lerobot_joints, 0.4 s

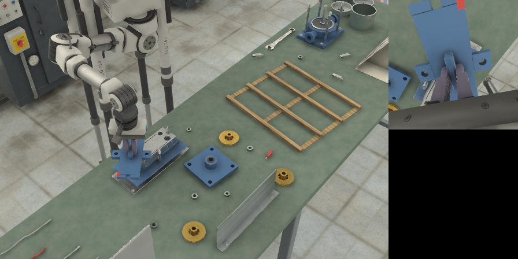R joints 80 110 -87 94 -71 91 47, 689 -275 161, 0 -2 -100, -54 -84 2, 12. Torso joints 612. Base. Camera 1686 -618 1280, -61 36 -71, 52 85 -2
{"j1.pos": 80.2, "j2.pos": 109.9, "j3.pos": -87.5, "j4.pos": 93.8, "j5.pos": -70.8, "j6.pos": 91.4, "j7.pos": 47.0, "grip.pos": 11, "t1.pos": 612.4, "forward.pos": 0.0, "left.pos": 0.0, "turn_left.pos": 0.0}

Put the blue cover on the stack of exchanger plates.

{"j1.pos": 83.4, "j2.pos": 109.6, "j3.pos": -81.4, "j4.pos": 109.1, "j5.pos": -69.0, "j6.pos": 91.9, "j7.pos": 91.5, "grip.pos": 0, "t1.pos": 613.6, "forward.pos": 0.0, "left.pos": 0.1, "turn_left.pos": 0.0}
